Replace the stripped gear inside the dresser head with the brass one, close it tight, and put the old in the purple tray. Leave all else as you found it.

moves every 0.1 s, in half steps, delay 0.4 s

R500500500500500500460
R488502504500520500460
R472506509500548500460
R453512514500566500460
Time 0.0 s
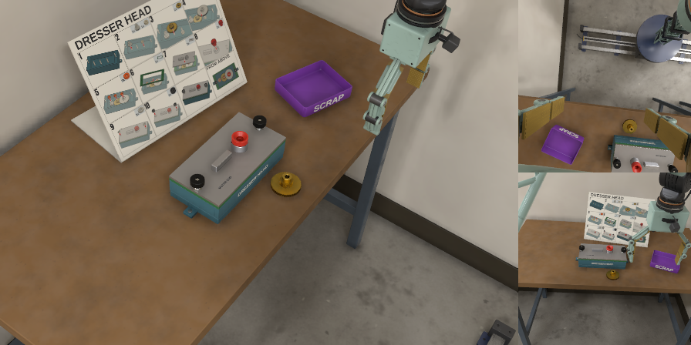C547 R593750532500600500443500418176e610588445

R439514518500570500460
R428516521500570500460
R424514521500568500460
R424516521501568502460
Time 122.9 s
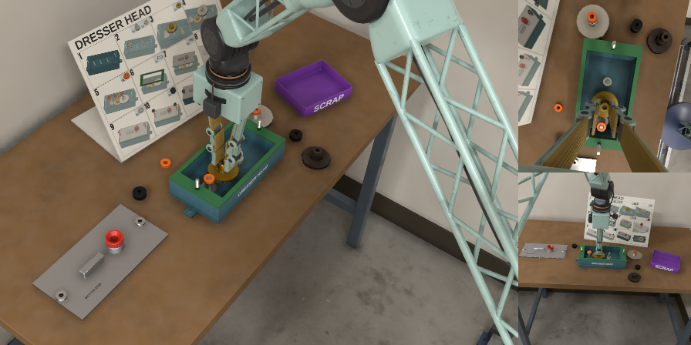C547 R505788524500600500583500444021e553621456

R500510500500500500519
R500506500
hold
hold
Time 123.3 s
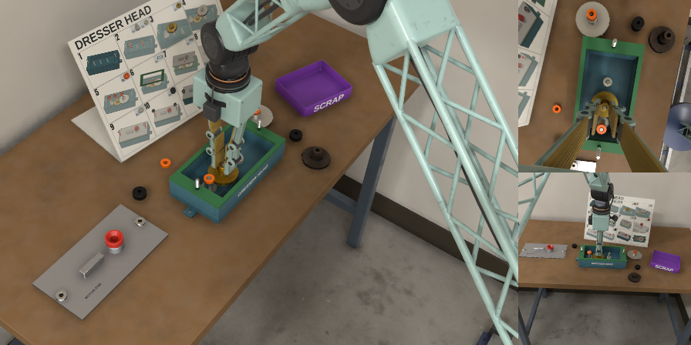C547 R505791524500600500583500444021e553622457

hold
hold
R500490500
R500480500
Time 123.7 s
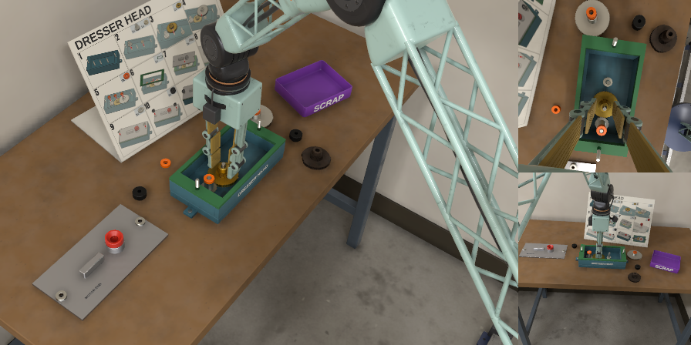C547 R505791524500600500583500444040e552622457

R502470499
R501464502500500500504
R505454516
R510450537
R519456563
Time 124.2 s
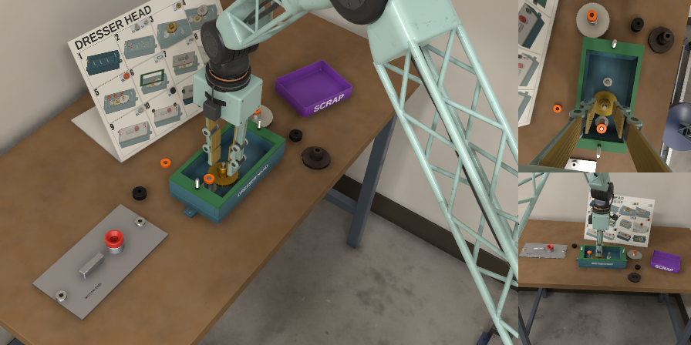C547 R505788524500600500583500444040e553620456

R526466583
R533478595
R532490598
R532500601
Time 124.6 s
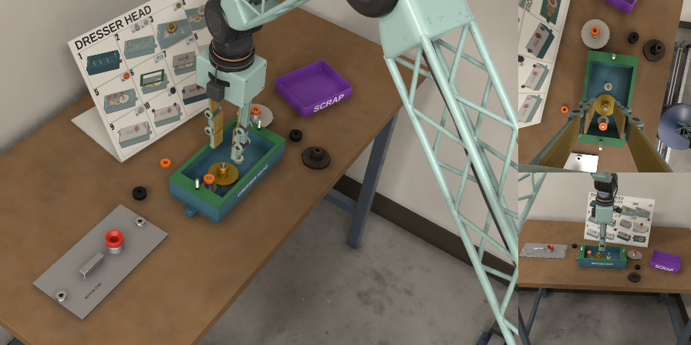C547 R507777532500600500583500444044e558617456

R532510601
R531522599
R530534595
R525548581
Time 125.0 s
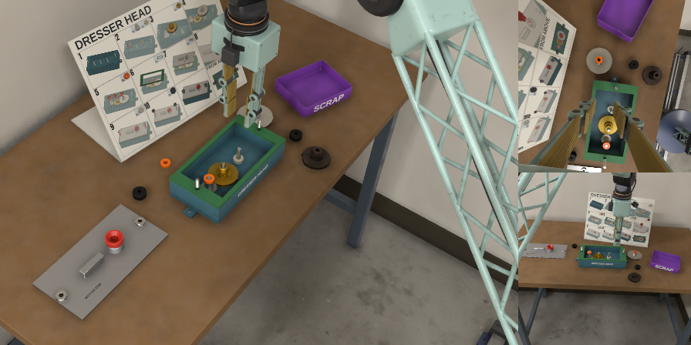C547 R514773553500600499583499444044e563626467

R522558563
R513556538
R506548518
R502528506
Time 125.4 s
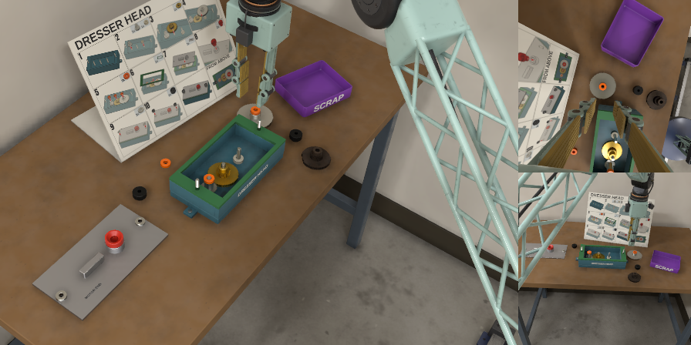C547 R521780573500600498583499444044e566642480

hold
hold
hold
R500524500
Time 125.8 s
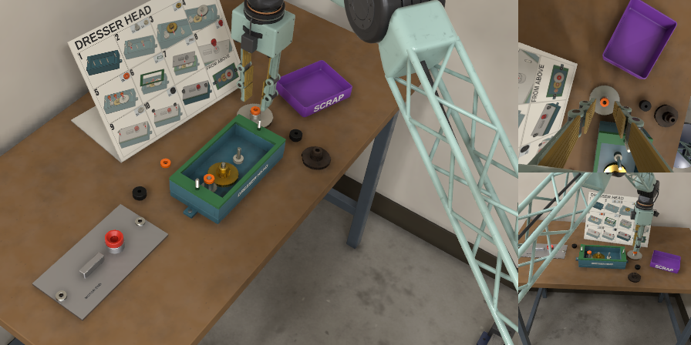C547 R522790578500600499583499444044e566651484

R500542500
R500548500
R502534499
R500518500
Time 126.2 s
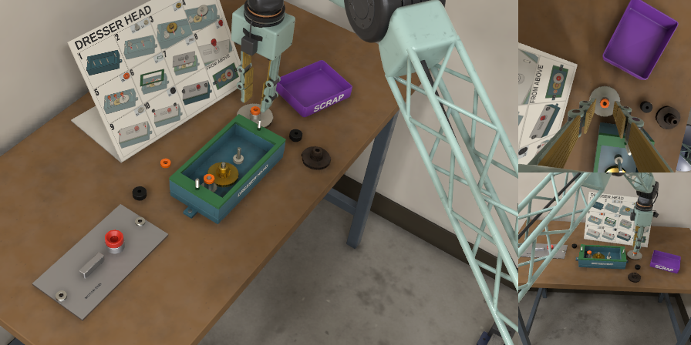C547 R522791578500600500583500444044e566651484

hold
hold
R501500502500500500468
hold
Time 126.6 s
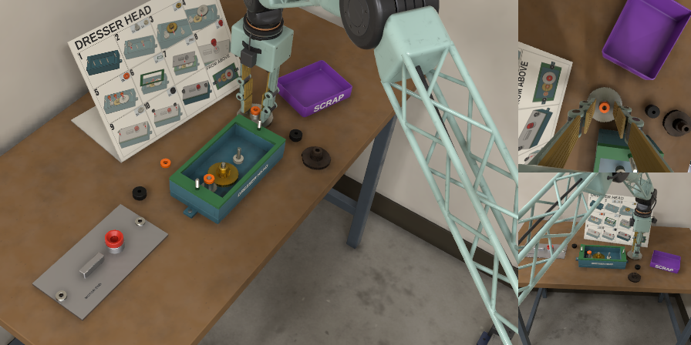C547 R522799578500600500583500444044e565655486

R500500500
hold
hold
hold
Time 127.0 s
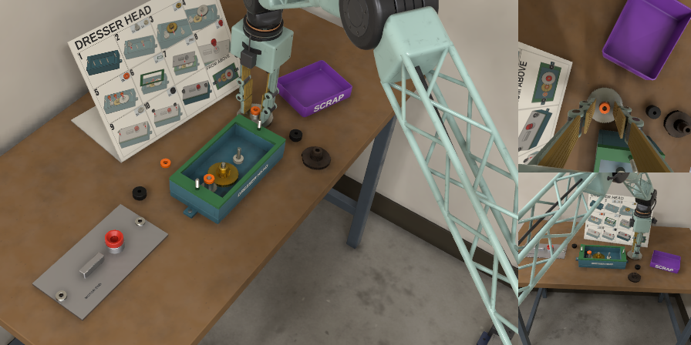C547 R523799578500600500583500444043e565655486

hold
hold
R500494500
R500482500
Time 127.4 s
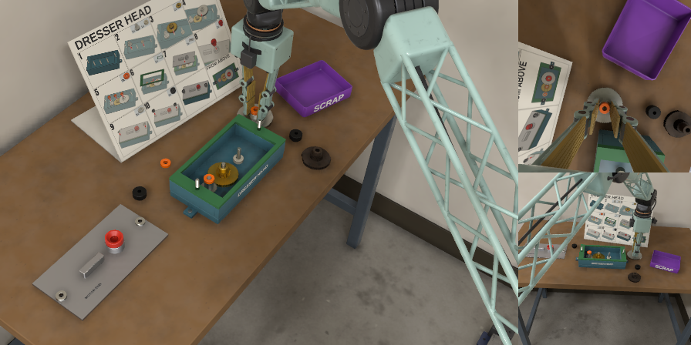C547 R523799578500600500583500444027e565655486

R500450500
R499422496
R497404482500500500500
R493404468
R488414444
R483432426
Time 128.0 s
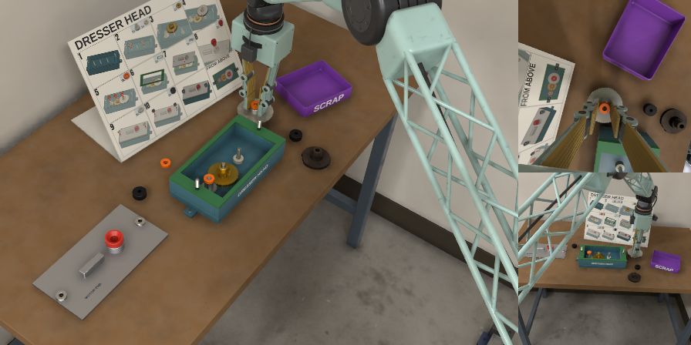C547 R522790578500600500583500444027e566649483

R479454411
R478474402
R478496399
R479514401
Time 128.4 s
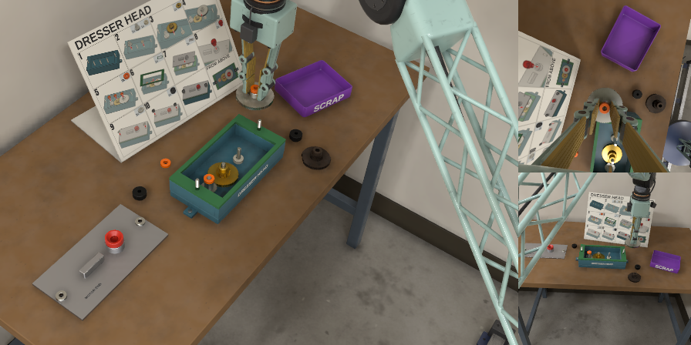C547 R520772567499600502583502444027e567631473

R484532417
R488546439
R493550468
R496542488
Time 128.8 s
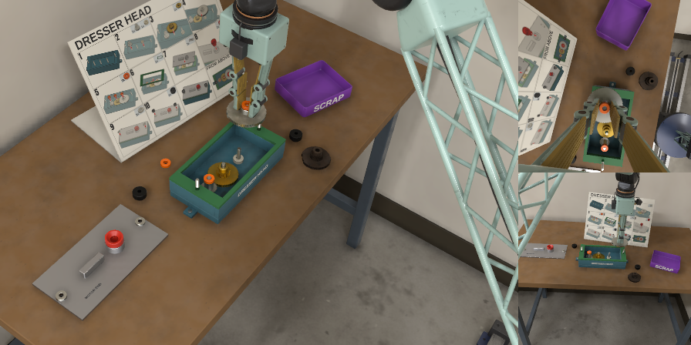C547 R515771545500600502583501444027e564618460

R499522498
hold
hold
hold
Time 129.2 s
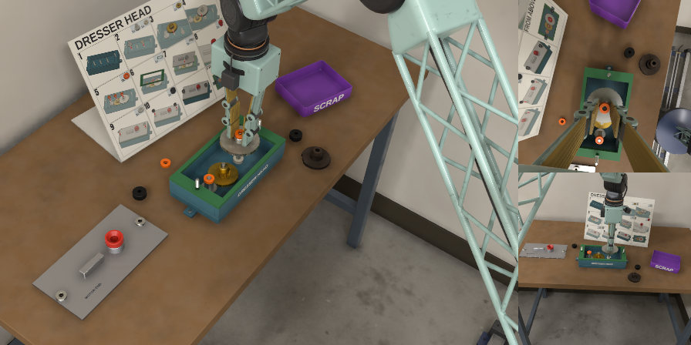C547 R513781537500600500583500444027e560620460

R500500500
R500502500
R500506500
R502508499
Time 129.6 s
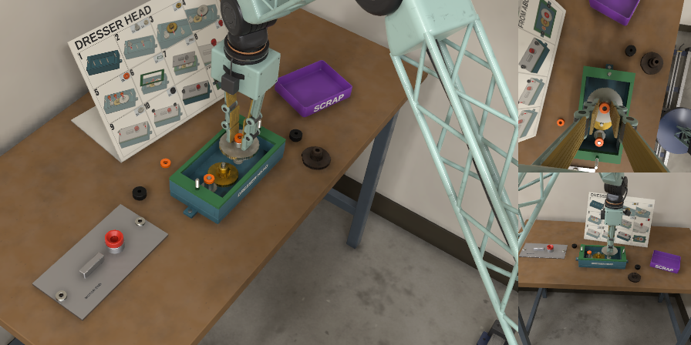C547 R513782537500600500583500444027e560620460

R502508499
R500508500
R500508500
R500510500
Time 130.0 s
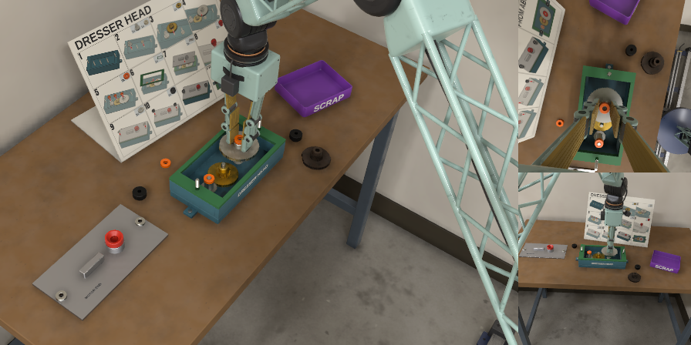C547 R513784537500600500583500444027e560621461

R500508500
R500508500
R500506500
R500508500
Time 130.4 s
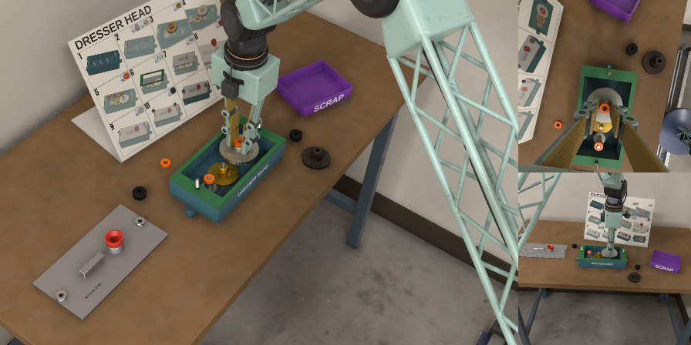C547 R513786537500600500583500444027e559623462

R500508500
R500508500
R500506500
R500508500
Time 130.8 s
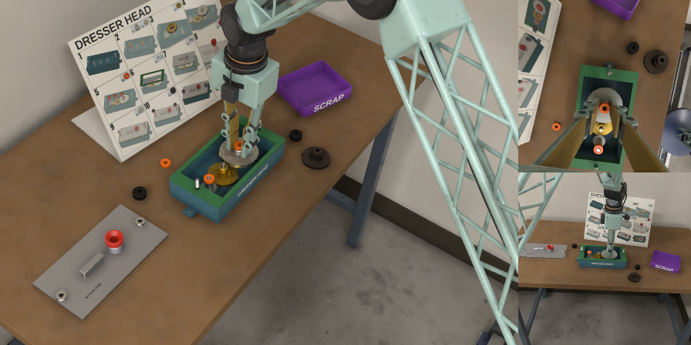C547 R513789537500600500583500444027e559624463

R499510498500500500517
R499508498
R500500500
hold
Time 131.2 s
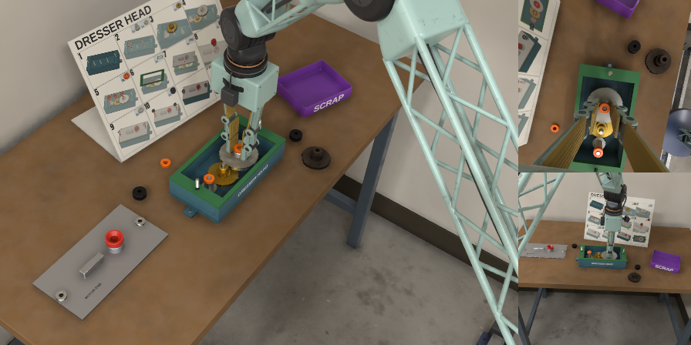C547 R513791537500600500583500444027e558625463

hold
hold
hold
hold
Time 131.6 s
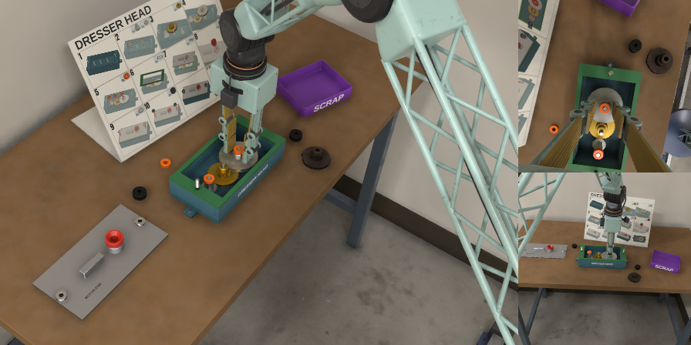C547 R513792537500600500583500444044e558626464

R500490500
R500478500
R500468500
R497464500500500500495
R483458500
R464458499
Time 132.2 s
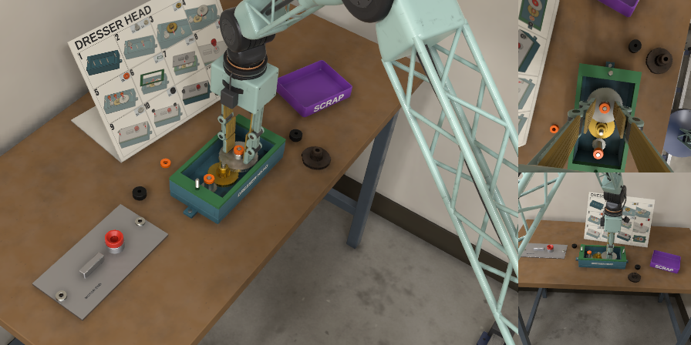C547 R513790537500600500583500444044e559624463

R438470496
R415480496
R401494494
R399508495
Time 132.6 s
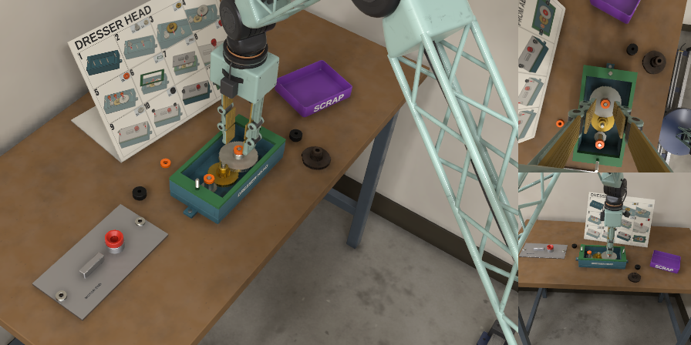C547 R511781537500600500583501444039e558621459

R402526495
R409542495
R428554496
R447562499
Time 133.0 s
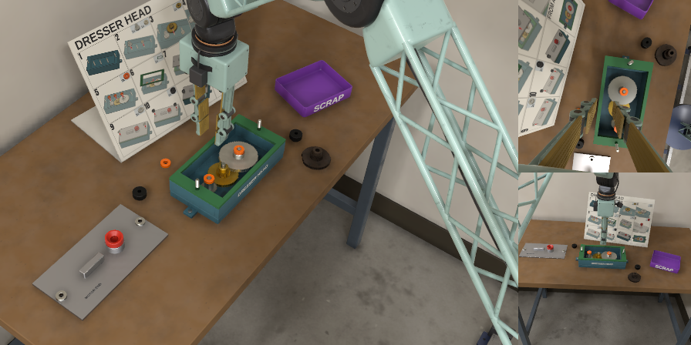C547 R492778536501600500583499444039e547628458

R470558500
R487548499
R496524501
hold
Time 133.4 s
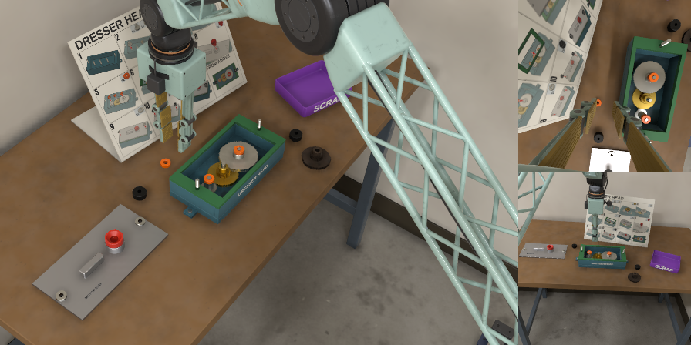C547 R474787535502600499583498444039e536641459

R500500500
R500500500
hold
hold
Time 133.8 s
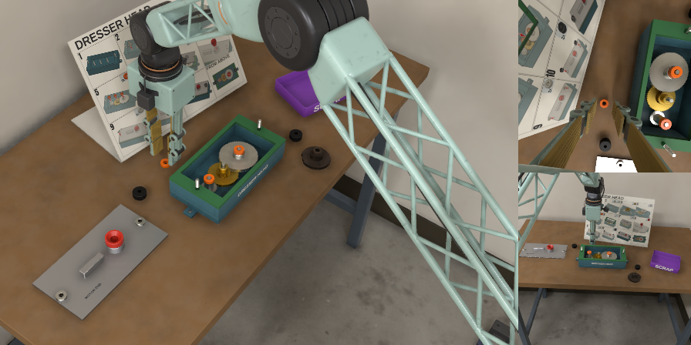C547 R471795535501600500583499444039e534645460

R500514500
R500528500
R500532500
R502522499
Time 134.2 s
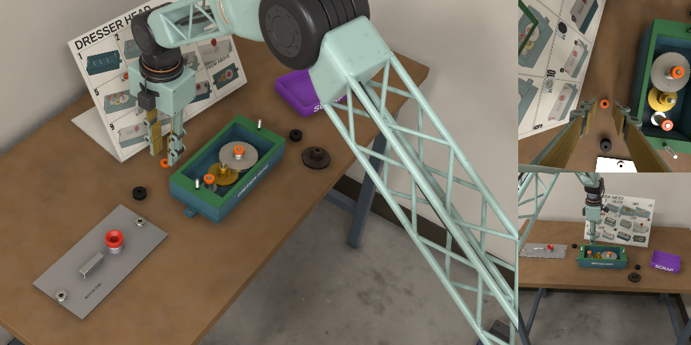C547 R471795535500600500583500444039e534645460

R500510500
R500504500
hold
R500500500500500500475
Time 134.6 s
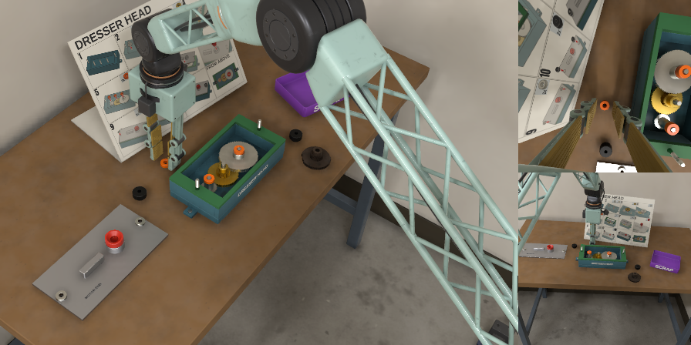C547 R471800535500600500583500444039e533648462

hold
hold
hold
hold
hold
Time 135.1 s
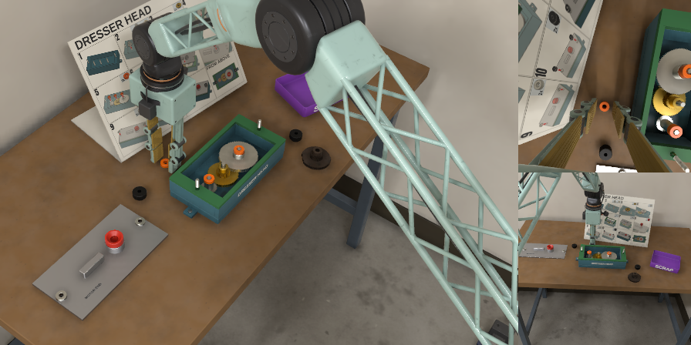C547 R471801535500600500583500444039e533648462

hold
hold
R500494500
R500484500
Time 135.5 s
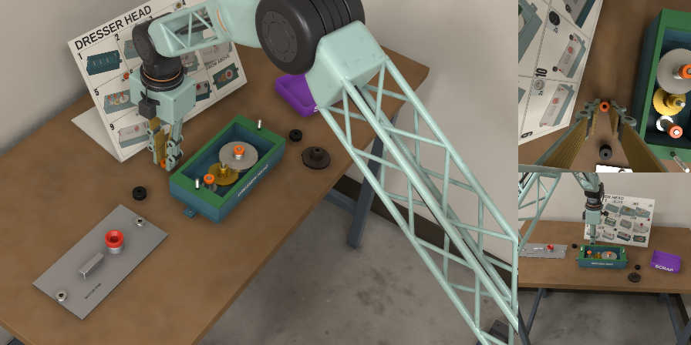C547 R471801535500600500583500444022e533648462

R502460499
R508438497
R524422492
R544426485
R562440479
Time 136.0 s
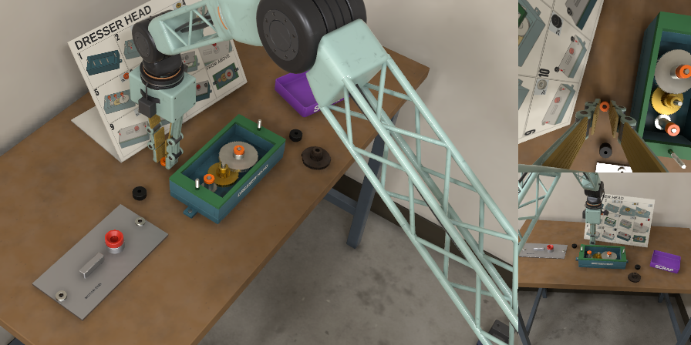C547 R471797535500600500583500444022e534645461

R575454477
R585474477
R587490473
R579506476498500497500
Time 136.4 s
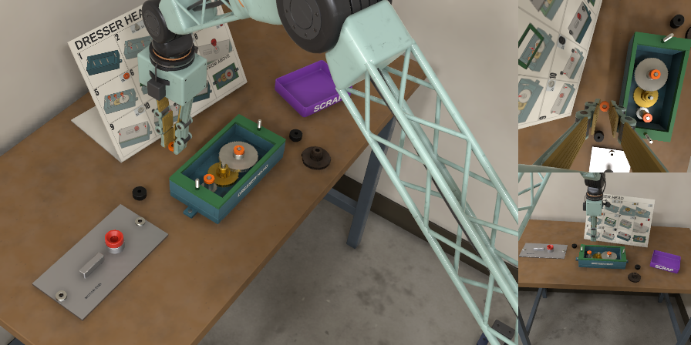C547 R480782532499600501583502444022e542630456

R567518480
R545528487
R525532494
R510520497
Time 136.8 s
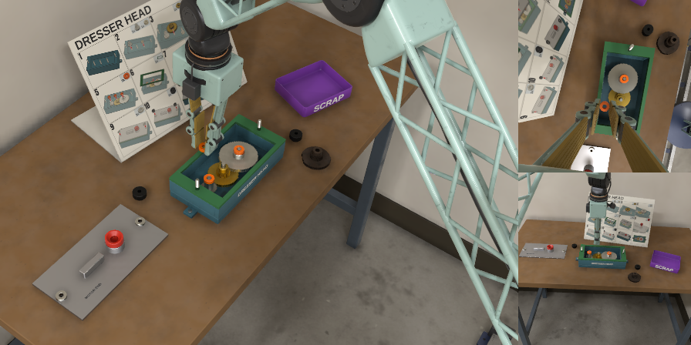C547 R498779526498600501583502444022e553618453

hold
hold
R500500500
R500506500
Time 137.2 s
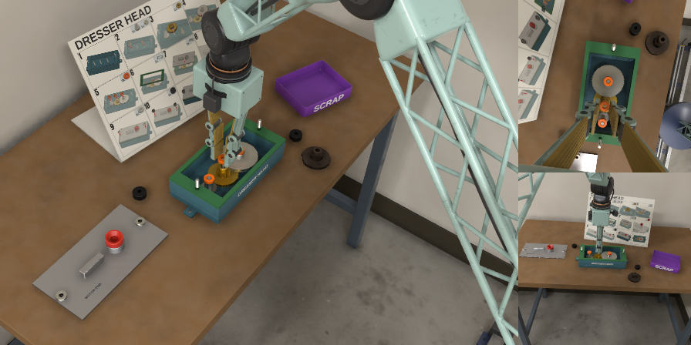C547 R505784524500600500583500444022e554618454

R500510500
R500510500
R500508500
R500508500
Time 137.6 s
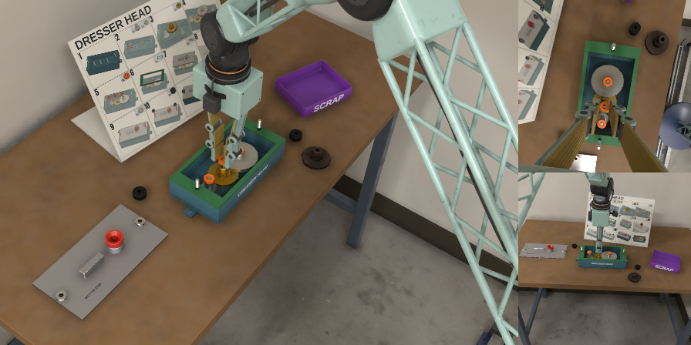C547 R505784524500600500583500444022e554618454

R500508500
R500506500
R500506500500500500517
R500506500
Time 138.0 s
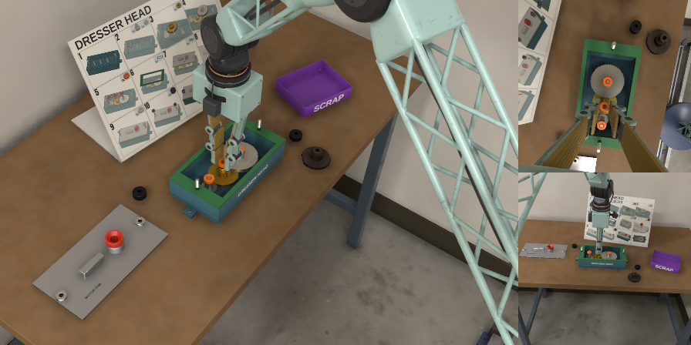C547 R505787524500600500583500444022e553620455

hold
hold
hold
hold
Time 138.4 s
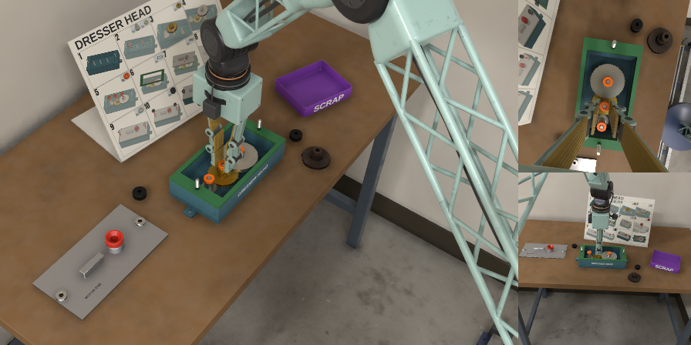C547 R505788524500600500583500444030e553620456

R500486500
R499470498500500500494
R489452488
R474444475
R454448454
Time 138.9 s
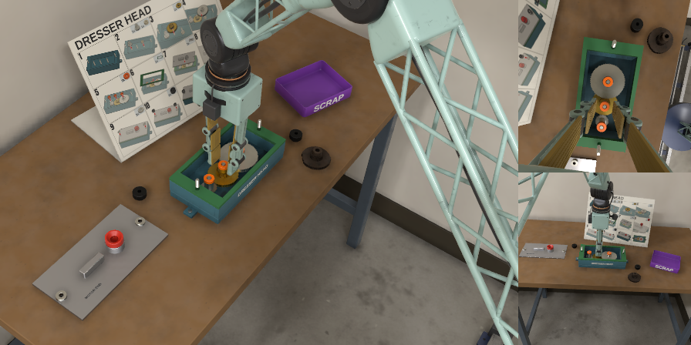C547 R505788524500600500583500444040e553620455

R437460437
R427478425
R425486421
R424494424
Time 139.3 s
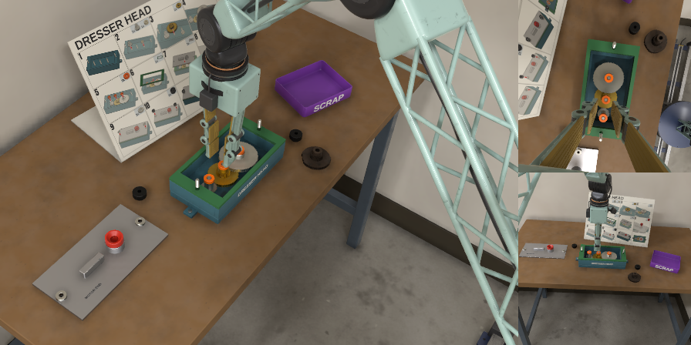C547 R501777520500600501583501444034e553613448

R424502424
R423508423
R423510423
R424516424
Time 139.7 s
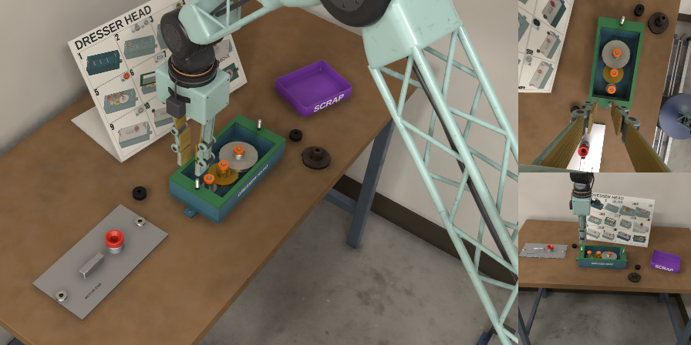C547 R484772504500600501583500444034e544610437

R425520426
R425524426
R428528426
R433534433
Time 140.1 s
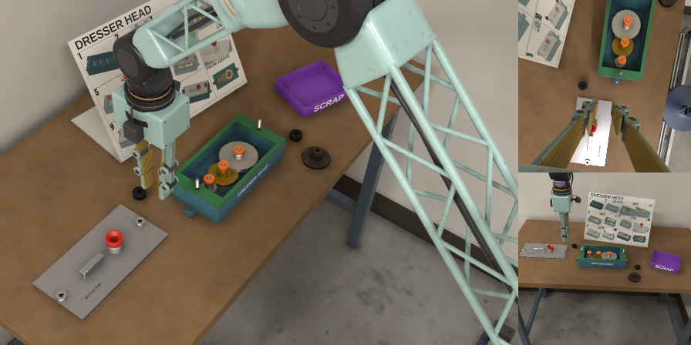C547 R467774487501600501583500444034e533612428

R442538441
R459540458
R476538478
R491522492
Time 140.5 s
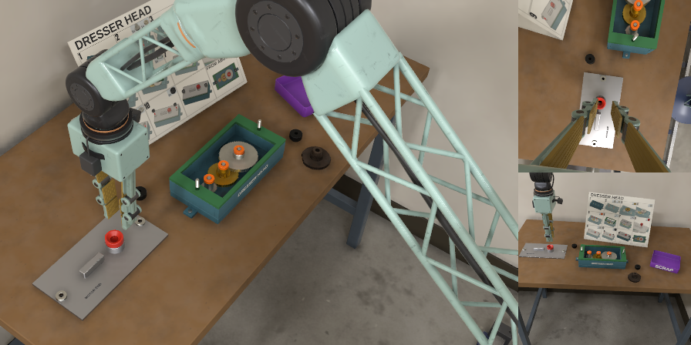C547 R451780471501600501583499444034e522617420

R499508498
hold
hold
R500516500
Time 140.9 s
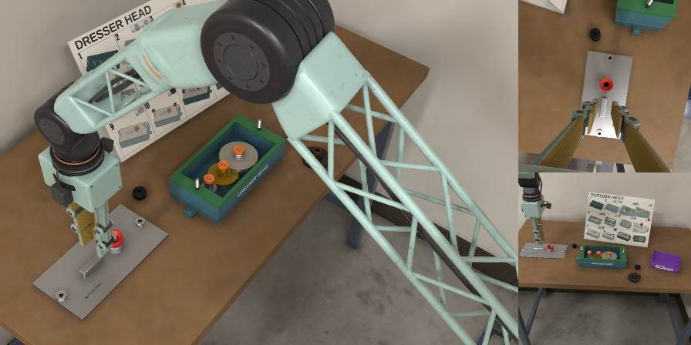C547 R443788463501600501583499444034e516623418

R500532500
R498544501
R498542501
R500534500
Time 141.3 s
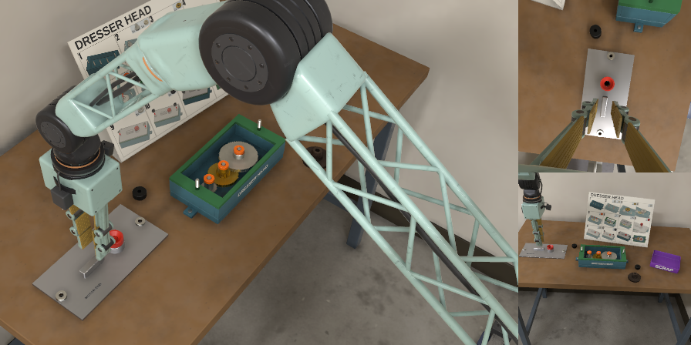C547 R443788463500600500583500444034e516623418

R500526500
R500510500
hold
hold
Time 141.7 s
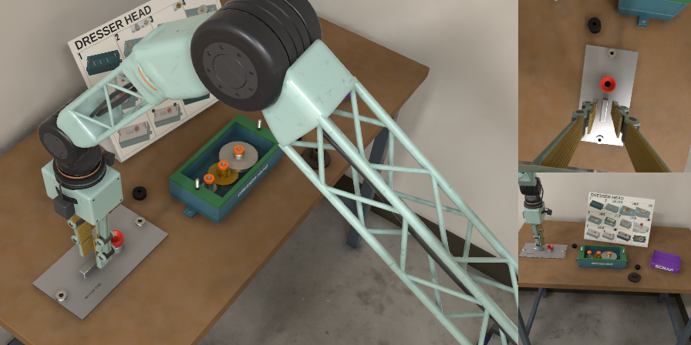C547 R443798463501600500583499444034e512629420

R500500500500500500466
hold
hold
hold
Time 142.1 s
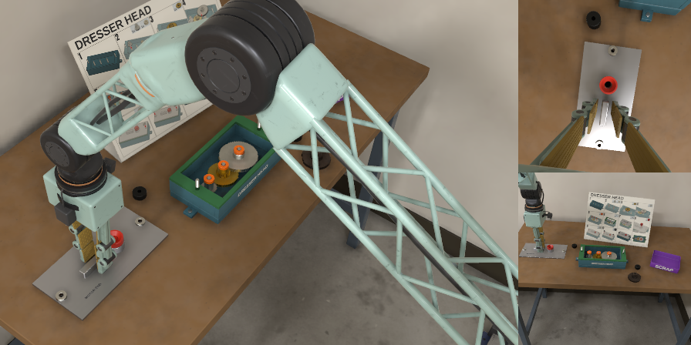C547 R443800463500600500583500444034e512629421

hold
hold
hold
hold
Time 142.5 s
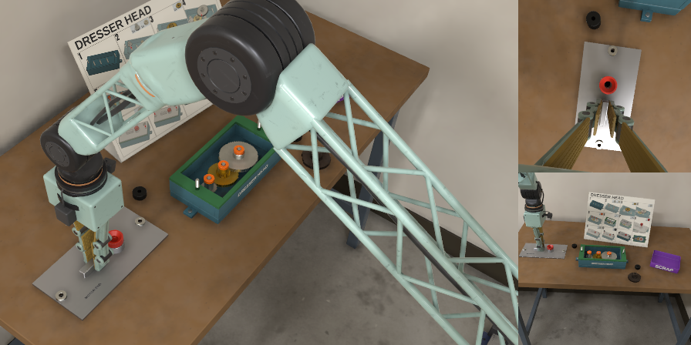C547 R443800463500600500583500444015e512629421

R500492500
R500482500
R501456502
R505436506
R515424514
R521432522
R530440530
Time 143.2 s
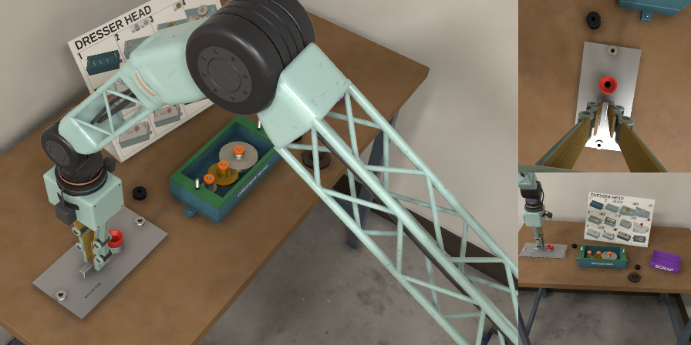C547 R443798463500600500583500444015e513627420

R537450537
R541454542
R542460544
R546464546
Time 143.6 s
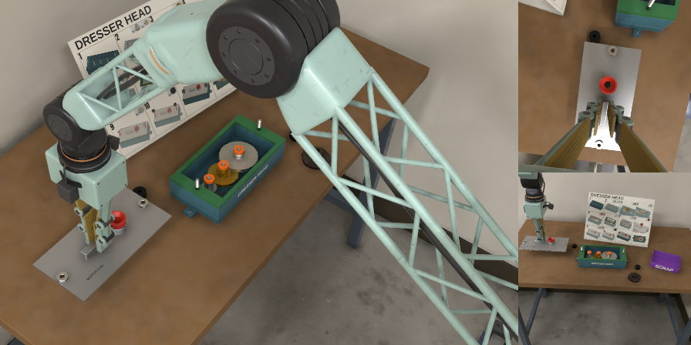C547 R447783466500600500583500444015e521618420

R546470546
R547472547
R547474547
R548478549
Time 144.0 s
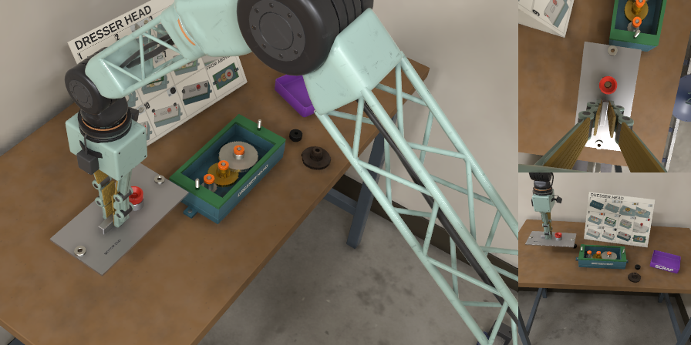C547 R456774476500600499583500444015e529612424

R548480549
R550482550
R550484550
R548486552
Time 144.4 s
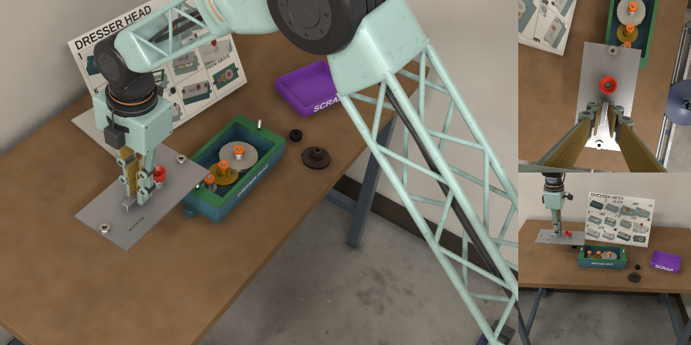C547 R466769486499600499583500444015e537609428

R550488550
R550490550
R548494549
R550496550
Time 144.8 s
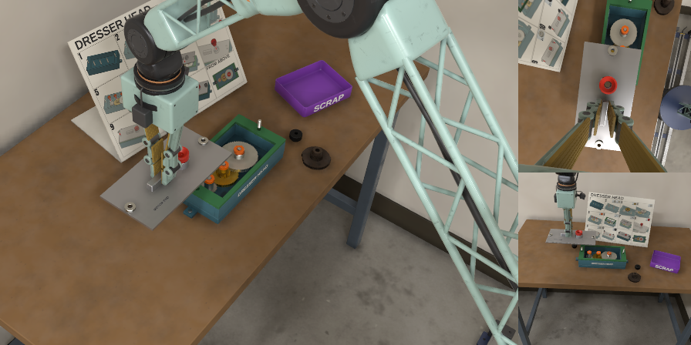C547 R477767497500600499583500444015e544608434

R550498550
R550502550
R548508549
R547516547
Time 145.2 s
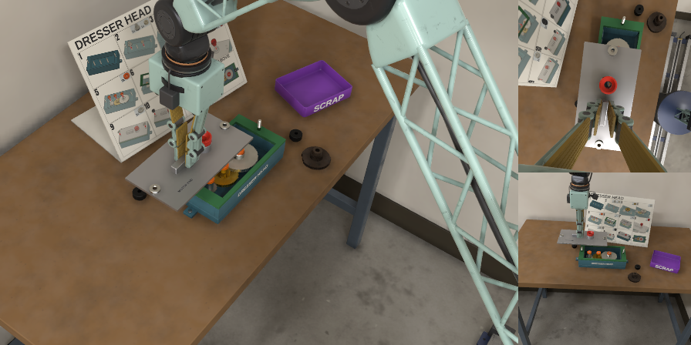C547 R488766508500600499583500444015e550608440

R545522544
R533528531
R519530519
R508518507
